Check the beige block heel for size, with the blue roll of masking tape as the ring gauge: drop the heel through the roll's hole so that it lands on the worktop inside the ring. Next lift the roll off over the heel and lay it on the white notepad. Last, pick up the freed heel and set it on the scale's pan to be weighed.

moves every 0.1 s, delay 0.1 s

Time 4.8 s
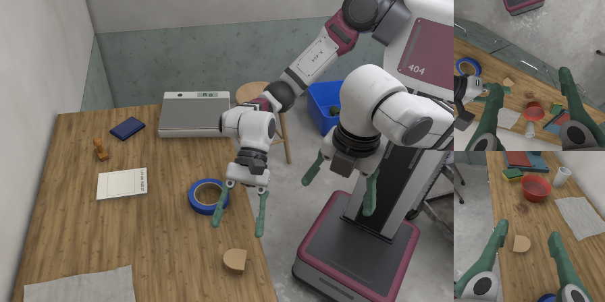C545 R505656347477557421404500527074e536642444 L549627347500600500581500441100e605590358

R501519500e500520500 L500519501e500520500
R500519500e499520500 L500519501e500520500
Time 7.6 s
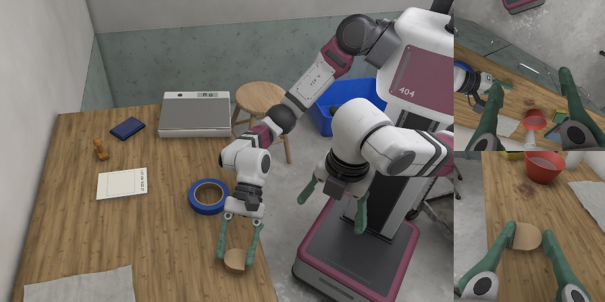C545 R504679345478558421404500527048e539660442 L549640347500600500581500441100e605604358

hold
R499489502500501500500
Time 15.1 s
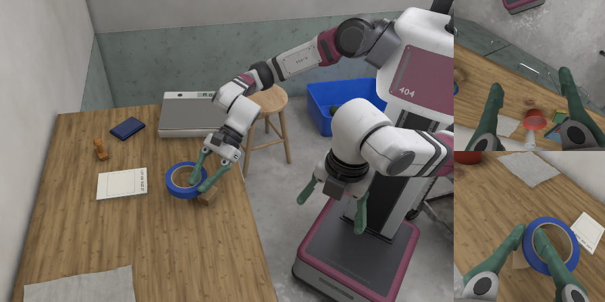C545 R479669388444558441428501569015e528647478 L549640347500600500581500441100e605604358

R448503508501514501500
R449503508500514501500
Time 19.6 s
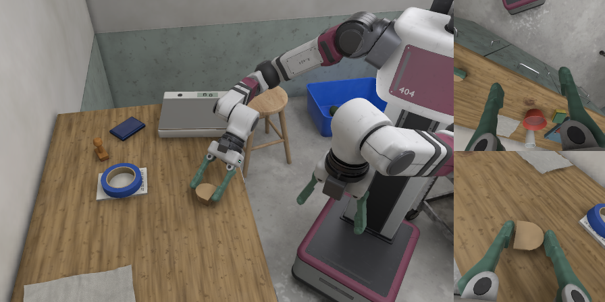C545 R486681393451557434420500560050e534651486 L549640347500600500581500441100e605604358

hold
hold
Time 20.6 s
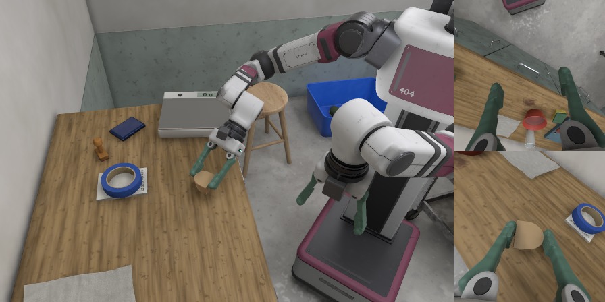C545 R485671398444558441428501569048e529644488 L549640347500600500581500441100e605604358

R493488537500519500500
R493495537500520500500
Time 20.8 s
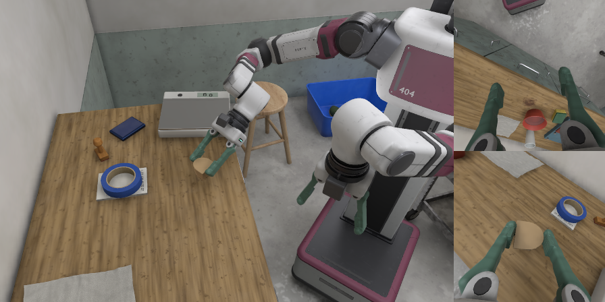C545 R484667406436557449438500578048e527636493 L549640347500600500581500441100e605604358

R493498536501520500500
R494499535501519500500
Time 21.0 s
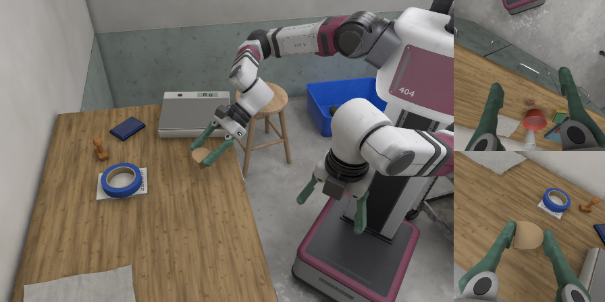C545 R482666414429557459450501587048e527631496 L549640347500600500581500441100e605604358

R494499534501519500500
R494499534500520500500
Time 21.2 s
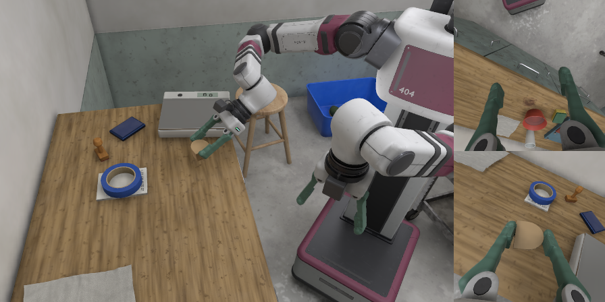C545 R481666422424558469463500593048e527628498 L549640347500600500581500441100e605604358

R495499534500520500500
R495499534501519500500
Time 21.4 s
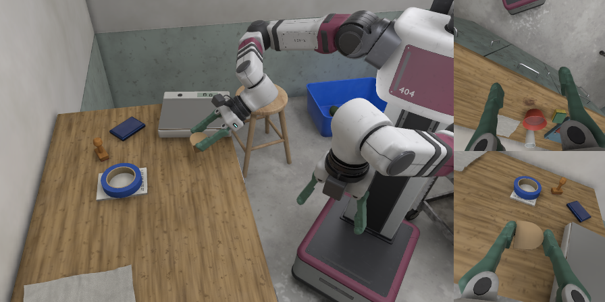C545 R480665429420557481477501597048e527626499 L549640347500600500581500441100e605604358

R495499534501519500500
R495499534501520500500
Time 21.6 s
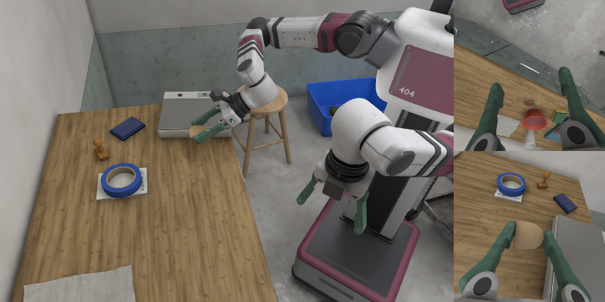C545 R479665436419557492491500600048e527623500 L549640347500600500581500441100e605604358

R495499534500520500500
R495499536500519500500
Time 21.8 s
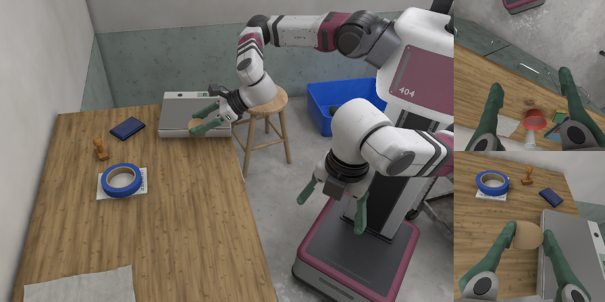C545 R478665444418557505506500600048e526622500 L549640347500600500581500441100e605604358

R495499537501519500500
R496500539501519500500
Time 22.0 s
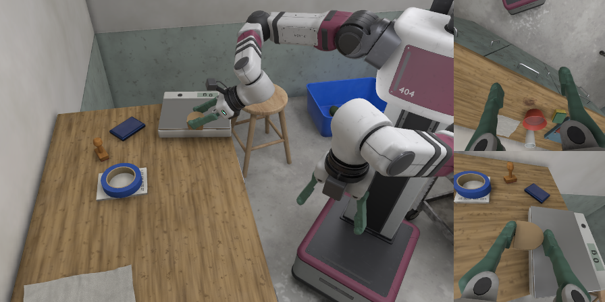C545 R477664452420557516520500598048e526619501 L549640347500600500581500441100e605604358

R496501540500519500500
R495506539500518500500
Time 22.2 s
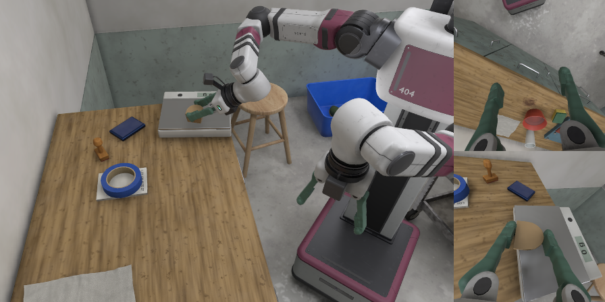C545 R476665461423557528534500594048e526616502 L549640347500600500581500441100e605604358

R495512536500515499500
R498515523500509499500
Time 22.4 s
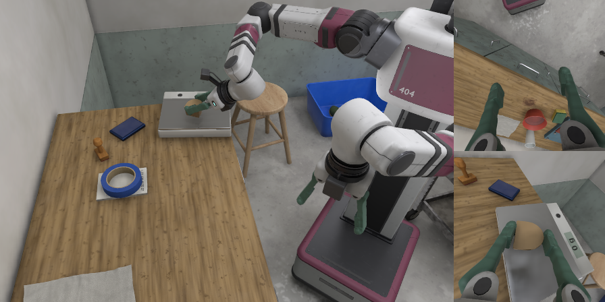C545 R475666469427557538546500589048e527614503 L549640347500600500581500441100e605604358

R500514510500504500500
R500508503
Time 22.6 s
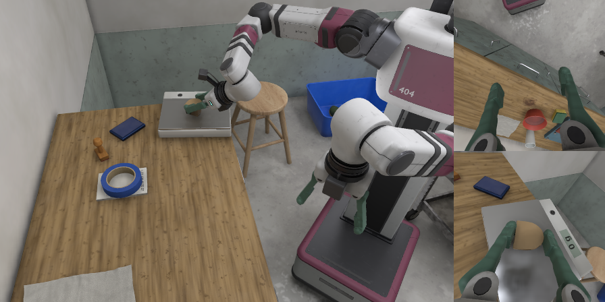C545 R475670473430558541551500586048e528614504 L549640347500600500581500441100e605604358

hold
R501500499500500500500
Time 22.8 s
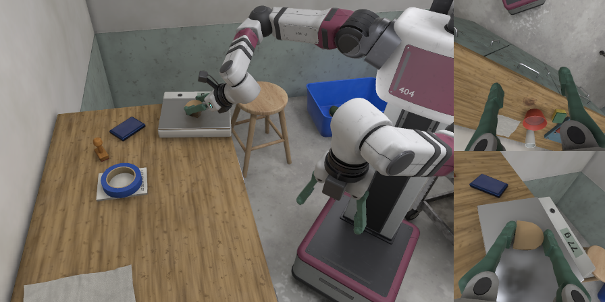C545 R475671474430558542551500586048e528617505 L549640347500600500581500441100e605604358

hold
hold
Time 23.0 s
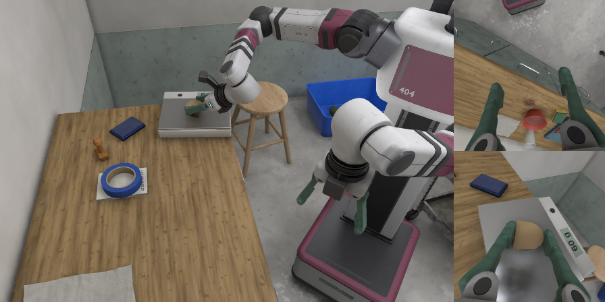C545 R475671474430558542552500586048e528617505 L549640347500600500581500441100e605604358

R500500500500500500520
hold
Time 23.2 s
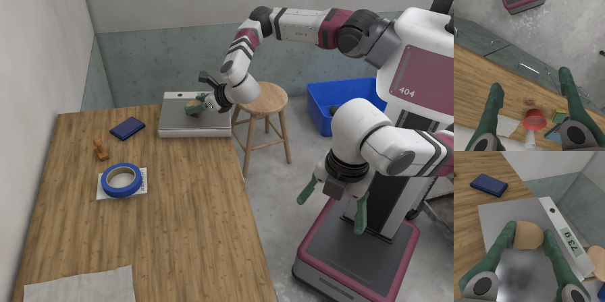C545 R475671474430558542551500586048e528617505 L549640347500600500581500441100e605604358

hold
hold
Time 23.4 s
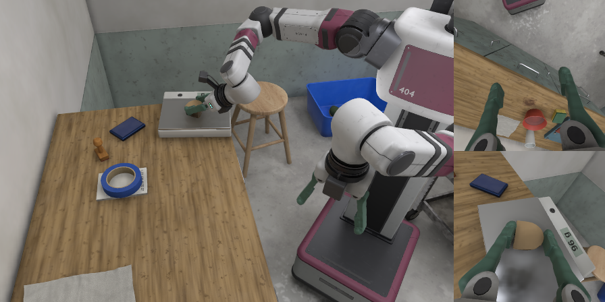C545 R475671474430558542552500586048e528617505 L549640347500600500581500441100e605604358

hold
hold
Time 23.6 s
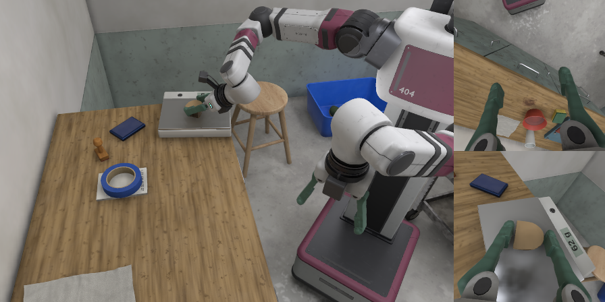C545 R475671474430558542552500586059e528617504 L549640347500600500581500441100e605604358

hold
hold
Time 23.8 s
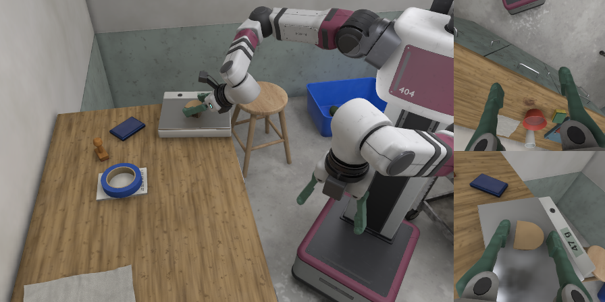C545 R475671474430558542552500586068e528617504 L549640347500600500581500441100e605604358

R500498500500500500522
R502491499
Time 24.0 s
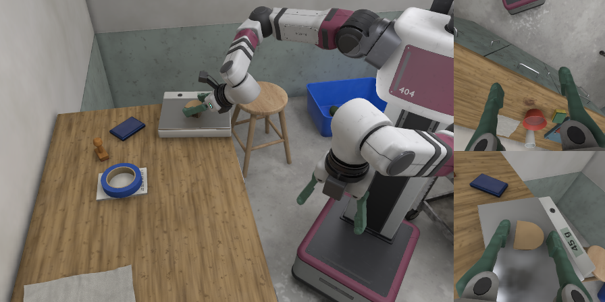C545 R475671474430558542552500586068e528617505 L549640347500600500581500441100e605604358

R505483497
R512476493
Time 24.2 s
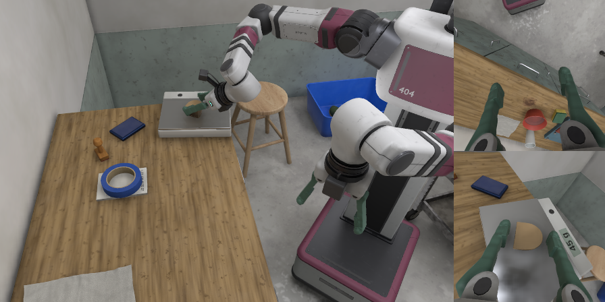C545 R476669473430558542551500586068e528615504 L549640347500600500581500441100e605604358

R518472490
R523473487
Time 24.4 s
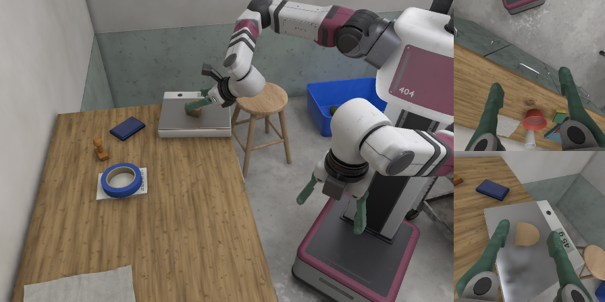C545 R479663471430558542551500586073e527610503 L549640347500600500581500441100e605604358

R524477486
R519482489
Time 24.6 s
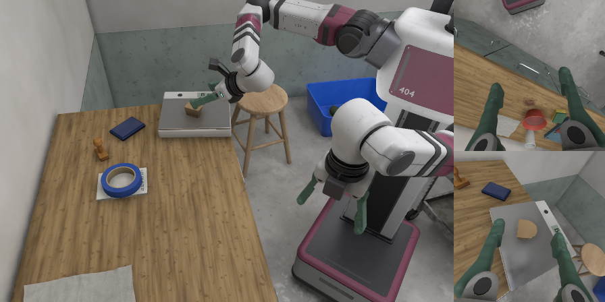C545 R484657468430558542551500586090e525605502 L549640347500600500581500441100e605604358

R514488492
R508494496
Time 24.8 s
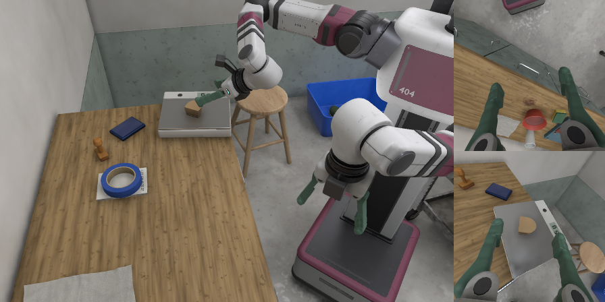C545 R488654466430558542551500586090e524605500 L549640347500600500581500441100e605604358

R502498499
hold
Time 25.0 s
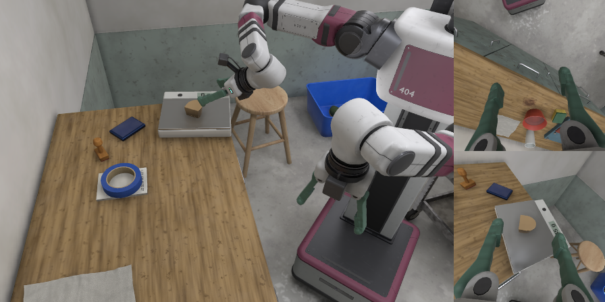C545 R489653465430558542551500586090e524605500 L549640347500600500581500441100e605604358

hold
hold
hold
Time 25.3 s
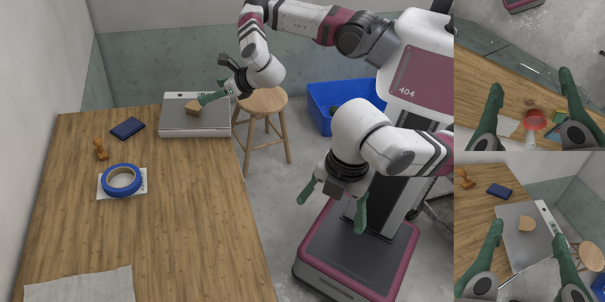C545 R489653465430558542552500586090e524605500 L549640347500600500581500441100e605604358

hold
hold
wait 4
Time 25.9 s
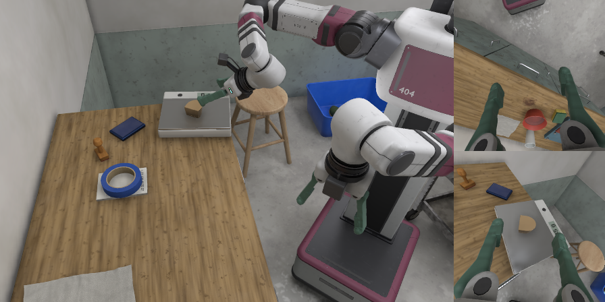C545 R489653465430558542552500586090e524605500 L549640347500600500581500441100e605604358

hold
hold
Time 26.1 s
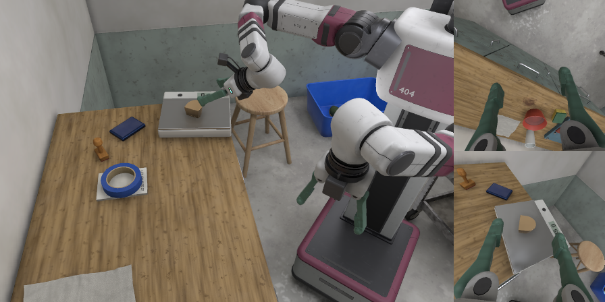C545 R489653465430558542552500586090e524605500 L549640347500600500581500441100e605604358

hold
hold
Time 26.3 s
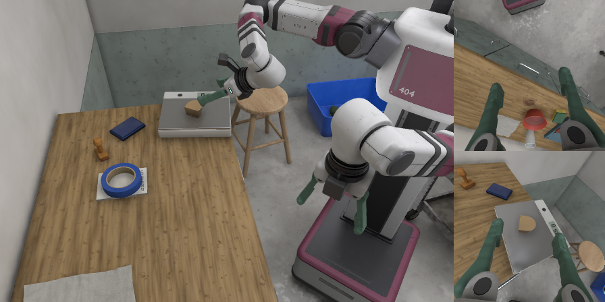C545 R489653465430558542552500586090e524605500 L549640347500600500581500441100e605604358

hold
hold
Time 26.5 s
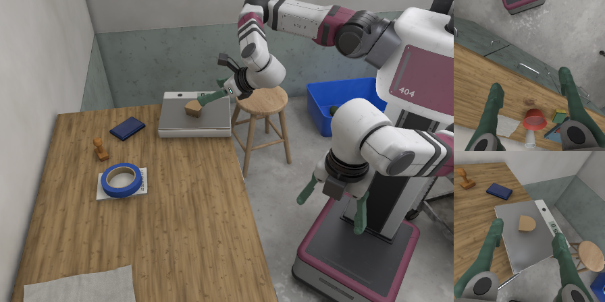C545 R489653465430558542552500586090e524605500 L549640347500600500581500441100e605604358

done
